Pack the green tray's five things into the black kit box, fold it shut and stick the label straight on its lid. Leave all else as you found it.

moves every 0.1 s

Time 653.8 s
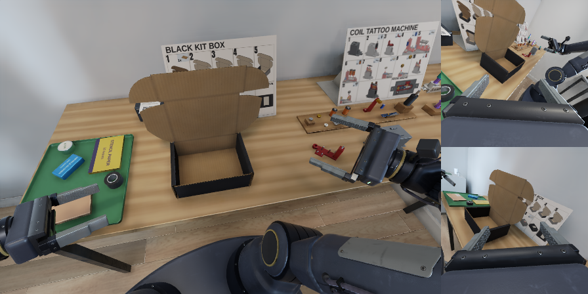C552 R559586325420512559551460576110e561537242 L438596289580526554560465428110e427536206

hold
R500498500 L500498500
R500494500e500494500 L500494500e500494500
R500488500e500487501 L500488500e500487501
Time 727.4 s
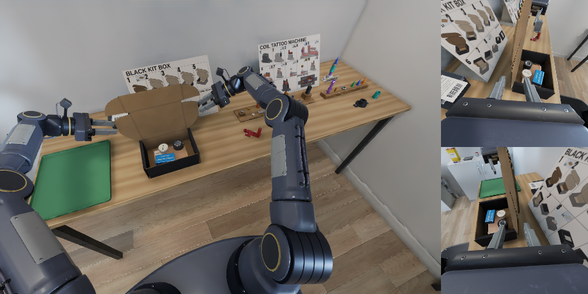C552 R475637413415550483481500598040e545590349 L397638384574550544551500414039e387590289

R473498492500500500497 L525498512500500500497
R483497493 L518498505
R494498493 L508498498
R501499495 L502498496501500500497
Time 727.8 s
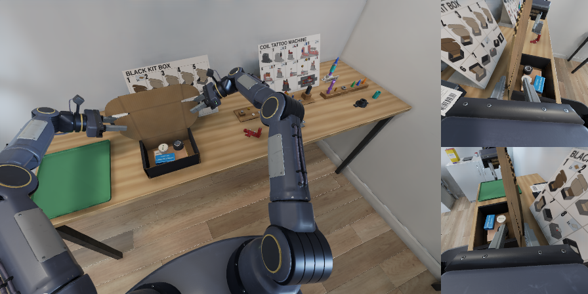C552 R468637411415550483481500598037e542587348 L404637387574551544551499414036e390588290

R502499497500500500497
R501499499 L501500499500500500497
R501499499500500500497
L501499498500500500497
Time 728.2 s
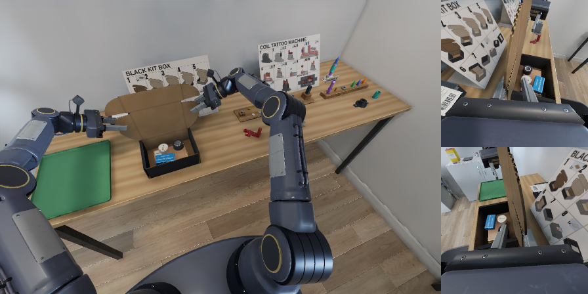C552 R468637410415550483481500598031e542587348 L404637387574550544551500414030e389588290

R501499499500500500497
L500499498500500500497
R500500498500500500497
L500499499500500500497
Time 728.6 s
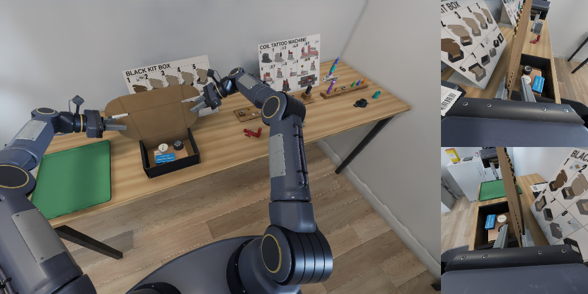C552 R468637410415550483481500598025e542587348 L404637386574550544551500414024e389588290

R500499499500500500497 L501499499
L501499499500500500497
R500499499501500500497
L501499498500500500497
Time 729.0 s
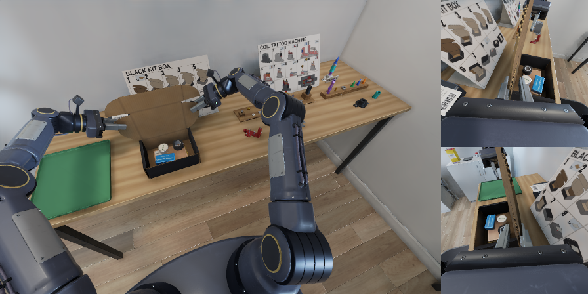C552 R468637411415550483481500598019e542587348 L404637386574550544551500414018e389588290

R501499498500500500497
L500499499500500500497
R501499499500500500497 L500499499
L501500499500500500497
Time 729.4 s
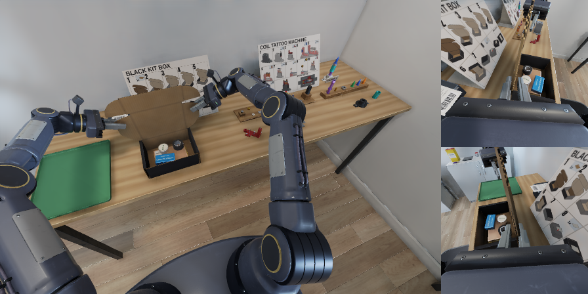C552 R468637411415550483481500598013e542587348 L404637386575550544551499414013e389588290

R500499498500500500497
L501499499500500500497
R500499498500500500497
L500499498501499500497
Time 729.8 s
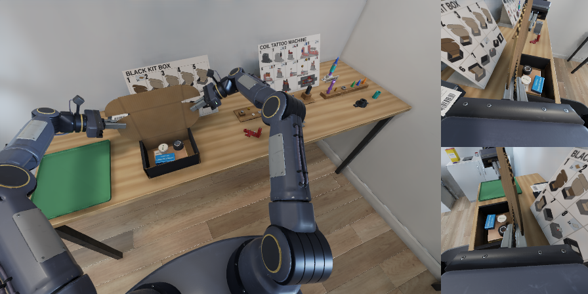C552 R468637410415550483481500598005e542587348 L404637386575550543551499414003e389588290

R500499499500500500497
L500499498500500500500
R501499499 L500499499
hold
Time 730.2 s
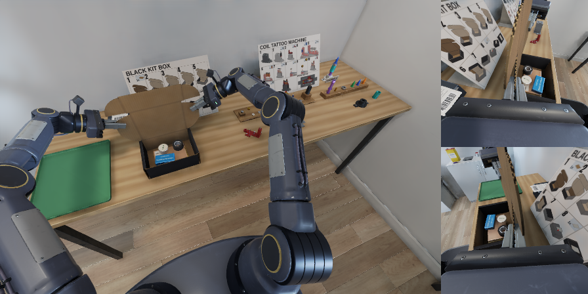C552 R468637410415550483480500598002e542587348 L404637386574550544551500414002e389588290

L500499499500500500508
R501499499500500500508
L500499499500499500500
hold
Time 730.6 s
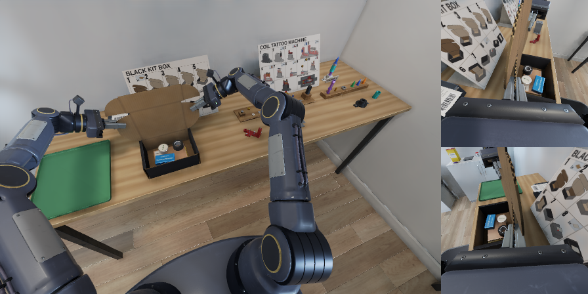C552 R468637410415550483480500598002e542587348 L404637386574550544551500414002e389588290

L500499498
hold
hold
R501499497500509501500 L501499497500492500500
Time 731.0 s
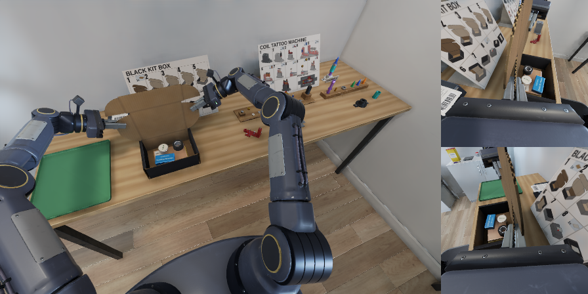C552 R468637410415550483480500598003e542587348 L404637386574550544551500414003e389587290

R501499494500517501500 L503499495500484500500
R501499491501520500500 L505499493500480500500
R501499492500520500500 L505499494500479500500
R500499493499520500500 L505499494500480500500
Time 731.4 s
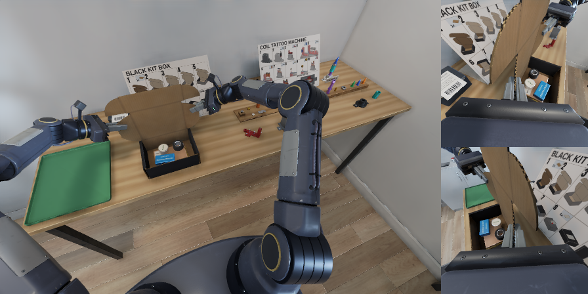C552 R468637408413549506506499600003e551574342 L406637385560550562572501430003e387574279

R499499493499520499500 L505499495499480500500
R499499493500520499500 L506499495499480500500
R499499493500520500500 L506499496500480500500
R498499493500520500500 L507499496500481500500
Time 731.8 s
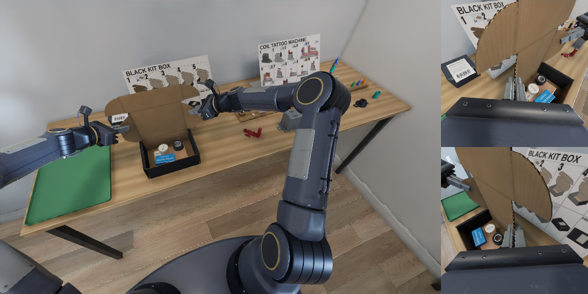C552 R467637406419550531536500593003e556566335 L408637383539550577589500455003e387566271

R497499494500519500500 L506499497500481500500
R497500493500520500500 L507500497500481500500
R496500493500519500500e526528510 L507500497500482500500e480522493
R496500494499519500500e519533513 L508500498500481500500e482526499
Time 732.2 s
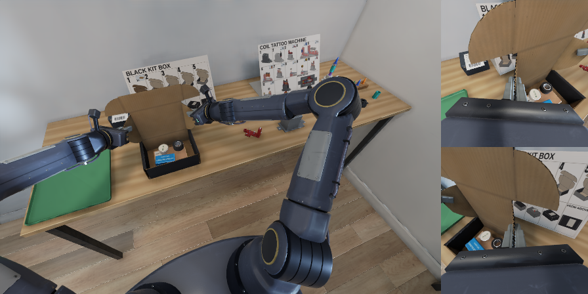C552 R466637404432550553561500579003e566571336 L410637382515550585598501482003e381570266

R496499495500519500500e507529514 L507499499500481500500e489523507
R496499496500519500500e495521513 L507499499500481500500e497517514
R495499496500520501500e484514513 L507499500500481500500
R495499496501520501500 L507499500501481500500
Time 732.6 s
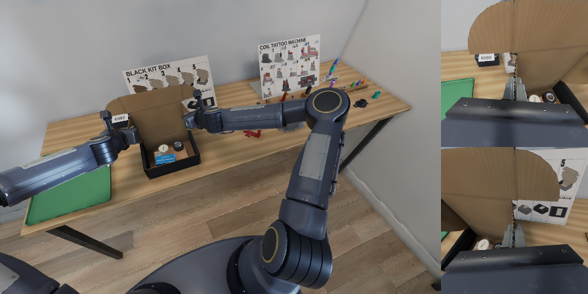C552 R464637402450550570581500558003e565580341 L412638382490551586599501511003e379578271

R495499496501519500500 L507500501501481500500
R496501495501518500500 L507501499501482500500
R498503491501516501500 L508503495501485500500
R503509482502509502500 L509509484503492501500
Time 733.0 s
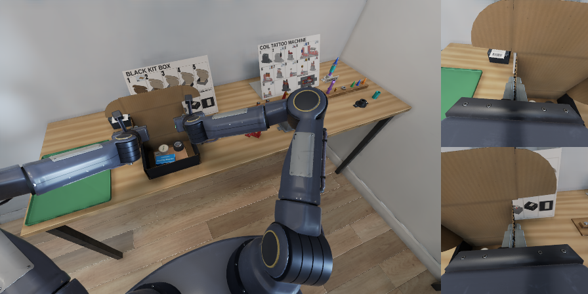C552 R463638399469549582594500535003e554583345 L415638382468549581593500536003e384580280

R508516474503503502500 L511516475504497501500
R511523472504500502500 L511523472504500501500
R510528475504499502500 L510528475504500501500
R508531479504499502500 L508531478504501501500
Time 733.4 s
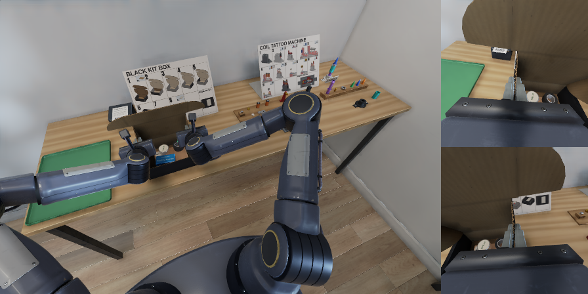C552 R466645389470541586595502533003e554588348 L419645372465541584592499539003e382586282

R507534482503499502500 L507534482504501501500
R505536485503499502500 L506537485504501501500
R504534489503499502500 L505535489504501501500
R502524493502500501500 L503524493
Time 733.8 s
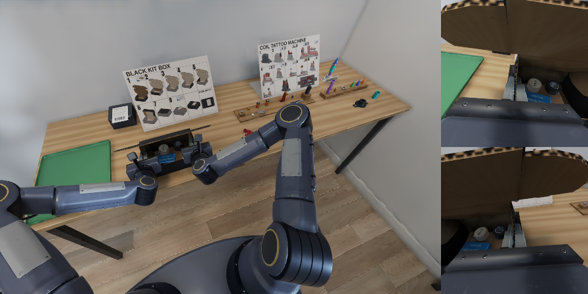C552 R469658383467534588594503534003e553601351 L422659365465534587593498538003e381598286

R501510497
hold
hold
R500501499499500499514 L501501499500500500515
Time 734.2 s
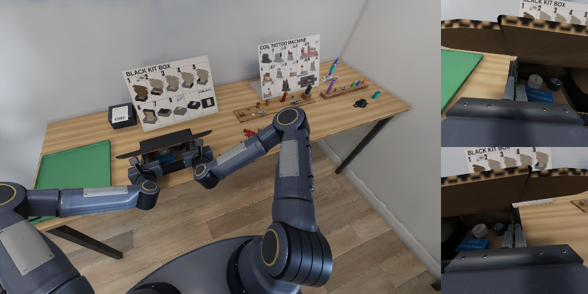C552 R469661382467534588594503534003e553603351 L422661364466534588593498537003e381600286

R500501499500500499510 L501501499500500500510
hold
hold
R500499499499500500500
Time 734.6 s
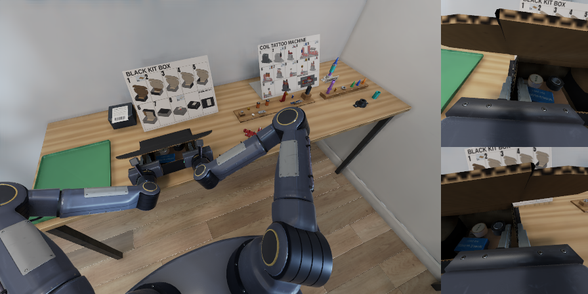C552 R469661382467534588594503534013e553603351 L422662364466534588593498537013e381601286

hold
R500499499500500500500
hold
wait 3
L499499499
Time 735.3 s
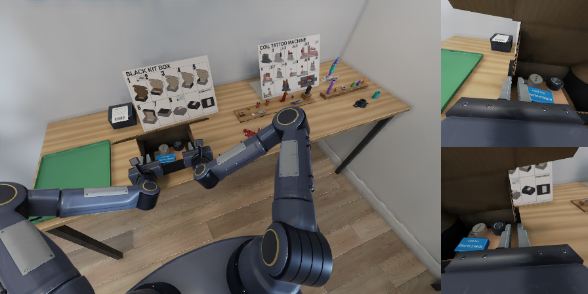C552 R469661382467534588594503534013e553603351 L422662364466534588593498537013e381601286

R500500501
L499499499
hold
hold
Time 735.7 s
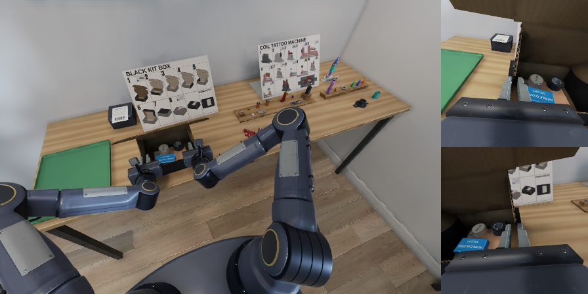C552 R469661382467534588594503534013e553603351 L422661364466534588593498537013e381600286

hold
R505494487 L505495488
R510489476500499499517 L508490477499501500517
R513484476500497495500 L506484474496503503500
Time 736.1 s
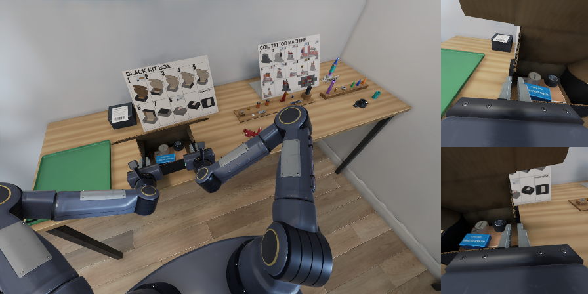C552 R471659376467535588594502535013e554601350 L424659358467535588593498536014e381599285

R513481484499494490500 L501482479493506507500
R514479489498492487500 L498479482490508509500
R514479491498491485500 L496478483488509510500
R514478492498490484500 L495478484488510510500
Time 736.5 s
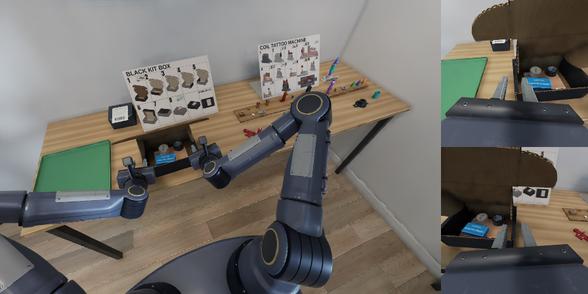C552 R476651372464542583589487544030e560586345 L423651352471542586596513526030e380583277

R515477492498490484500 L494478485488510510500
R514477493498490484500 L494477486488510511500
R511477495498490484500 L494476489487510511500
R509475498498490484500 L495475493487510510500
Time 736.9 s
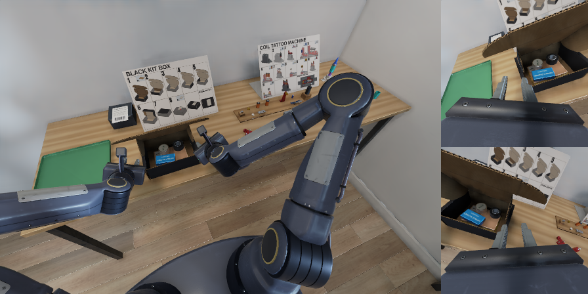C552 R482641370464554576574467559030e566565332 L420641346476555580594534505030e385562262

R508474500497490484500 L495474495488510510500
R507474500497490484500 L494474495488509510500
R507473500498490484500 L494473495488510510500
R507473500498491485500 L494473496488510510500
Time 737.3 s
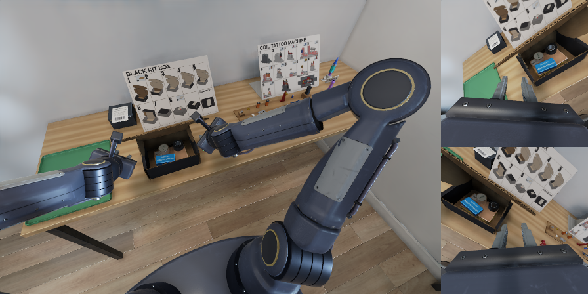C552 R485630370468565569555454569030e566547314 L418630345478565573587546485030e397546249

R507474501498491485500 L494473496488510510500
R506475503498490484500 L495475498488510511500
R503479504498489484500 L495479501488510511500
R499485507498490484500 L496486506488510510500
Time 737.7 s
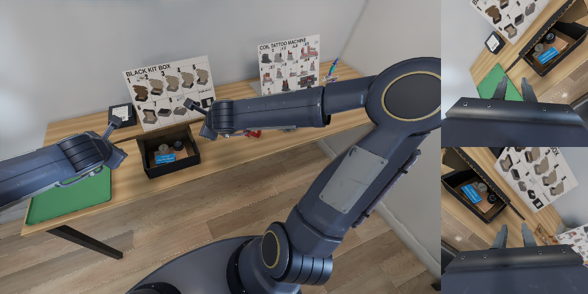C552 R487620372473573563533446577030e565541304 L415620345477573564576555465030e403541242

R496490511498490484500 L496491511487510510500
R494493513497490483500e495512524 L496493514487510511500
R494494513497490484500 L496494514488510511500
R495494513498490484500 L495494513488510510500
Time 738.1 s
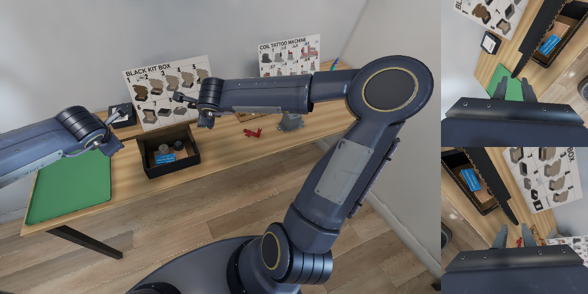C552 R485617378483581557509444582030e563545312 L413617351474580554561556444030e401544249

R495493512499490485500 L496493513489510510500
R496496507499494491500 L497496508493506507500
R499498502
hold
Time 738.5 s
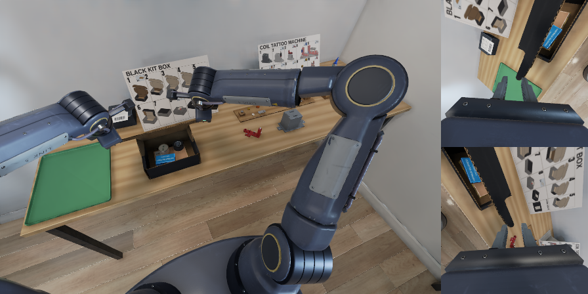C552 R483616381488583554496445583030e560548317 L412616354472583548552556435030e400546255

L501498498500500500500
L500499499
hold
hold
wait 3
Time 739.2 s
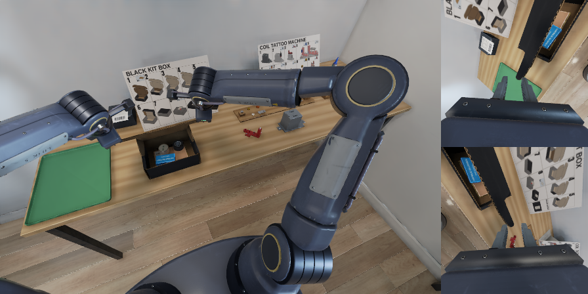C552 R483616381488583555496445583030e560548317 L412616354472583548552555435030e399546255

R503507497504499501500 L502507496503500501500
R504515496506499502500 L503515493506499502500
R503520499505499501500 L501519497505499502500
R500519506 L497519504503500501500e493508511
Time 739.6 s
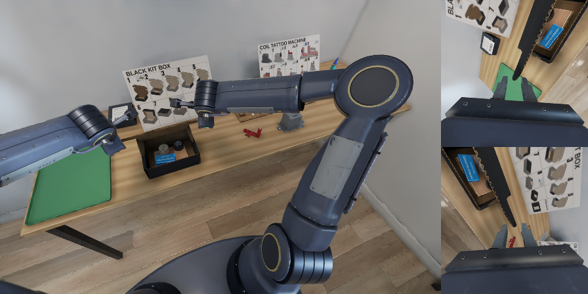C552 R484621381486579559496440580030e560548317 L413621353470580552551560439030e400546256

R498520512 L494521510e491512515
R497519512500500501480 L494520510500500500480
R499512505 L497512504
R501505498500501501500 L501505498501499499500
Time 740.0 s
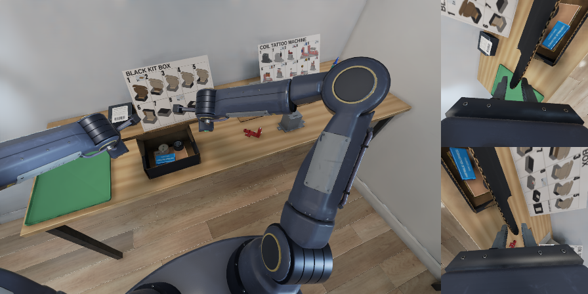C552 R483629384486579559497440580030e559551321 L411629356470579553551560439030e397550260

R502504492498507503500 L504504493502493496500
R502506489497514507500 L505506491502487493500
R500507490495517508500 L507507492502484491500
R499505491495517508500 L507505493501483491500
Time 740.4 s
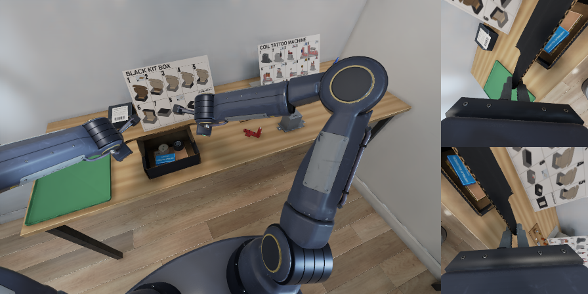C552 R484631381489581558514443581010e557551322 L412631354469580550565557450010e398550261

R498504492494518507497 L507504495501482491500
R497503491494517506500 L507503496500482491500
R497503492494517506504 L507503496499483491500
R497503493493517506500 L507503496499483491500
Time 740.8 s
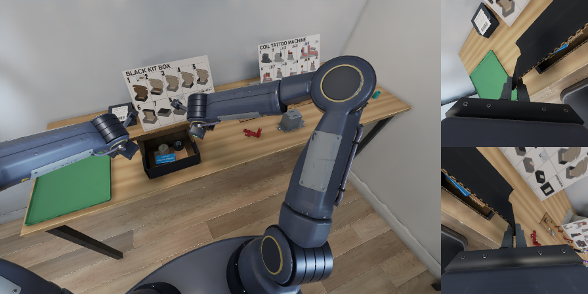C552 R483633378495585553540453579005e554551324 L415633352467585542582547469010e399550265

R497502493492518506500 L507503497498483491500
R496502494492517505500e493507510 L507502497497483491500
R496502493492517505500 L507502498497483491500
R496502493491516505500 L507502498497483491500
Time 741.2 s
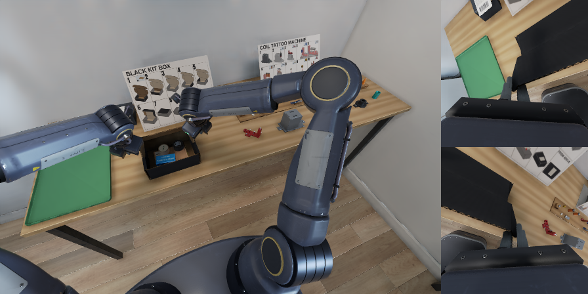C552 R482634376501590544562465570008e551554327 L418634351469590531593535490010e400552269

R495501493490516505500 L508502498496484490500
R495501494490516505500 L508501499496484489500
R495501494489515505500 L508500499496484489500
R495501494488515505500 L508501499495485489500
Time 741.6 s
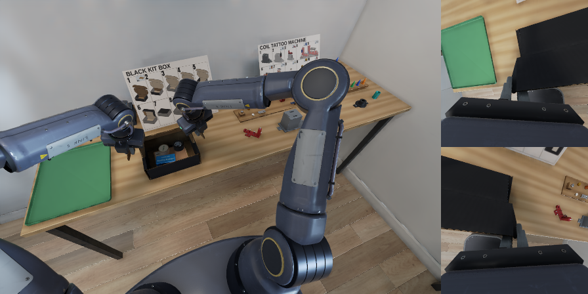C552 R480635374503596529579480558008e548556329 L421635351478596519597520512010e400555273

R494500495488515505500 L508500500495486488500
R494500495488515505500 L508500500495486488500
R494500495488514506500 L507500501495486488500
R495500496488512506492 L507500501495487488490
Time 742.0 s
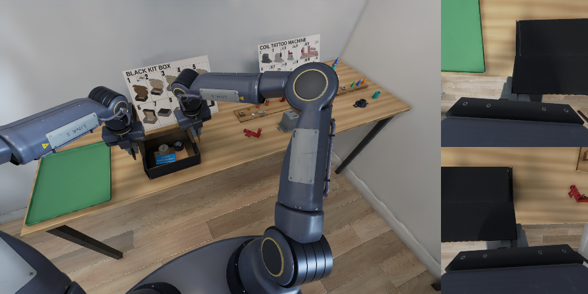C552 R477635372500599511591496541008e546560333 L424635351492599508595505531010e399558276

R498500498492508503500 L503500500496492492500
R501500499497503501500 L499500499
hold
hold
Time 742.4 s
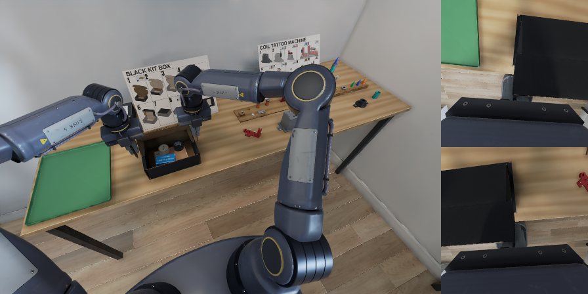C552 R477635372497600504594501535003e547561334 L424636351499600504593500537003e398560277

hold
hold
hold
R502508495507500503500 L502508495507499503500
R504516491515500506500 L503517491515499506500
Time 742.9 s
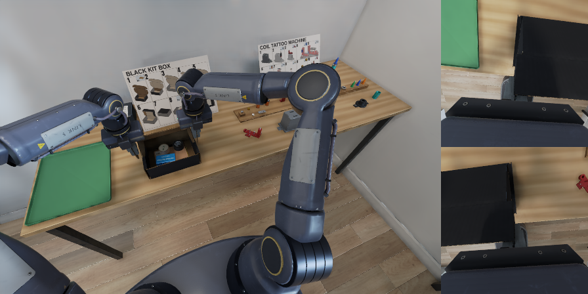C552 R477638371495599511594501535002e548560333 L425638350496599511593499538002e398558275

R505520489518501507500 L504521488518499507500e498488480
R504520490517501507500 L503520490517499506500e501489485
R503521492517501507500 L503521491517499506500e506489489
R503520493517501507500 L502520492517499507500
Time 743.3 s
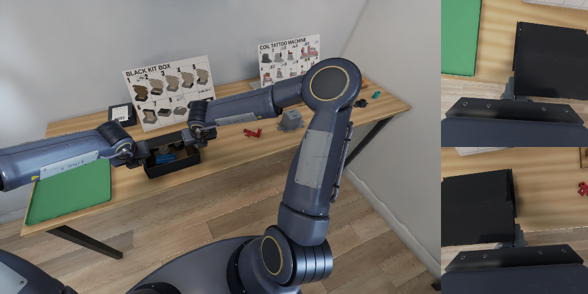C552 R478647367485592535594502535002e552554327 L426647347487592536593499538002e398553268

R503521493518500507500 L502521493518500507500
R503521494518500507500e491499501 L501522493518500507500
R503521495517501507500 L501522494517500506500
R502522497517501507500 L500522496517499506500
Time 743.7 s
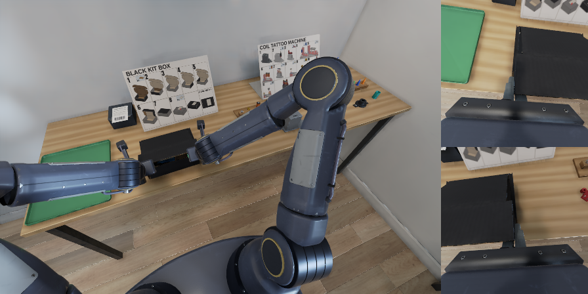C552 R479656365477579557594502535002e548554327 L427656345479579557593498537002e403552271

R501521499517500507500 L499521498518499506500
R500519500517500508500 L500519499518500506500
R499511502516500508500 L499512502517500505500
R499505504515500507500 L498506504516500505500
